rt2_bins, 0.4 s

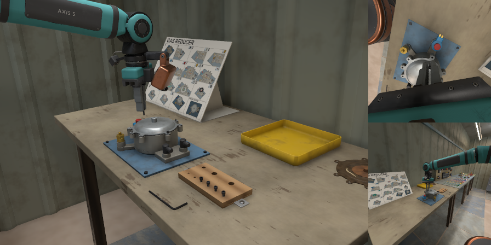R 701 -31 115, 0 -1 -100, 86 51 -1, 7. Base. Camera 194 -791 383, 62 70 -34, 74 -67 -5

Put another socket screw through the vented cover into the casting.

0 129 129 123 128 128 128 245 128 128 128
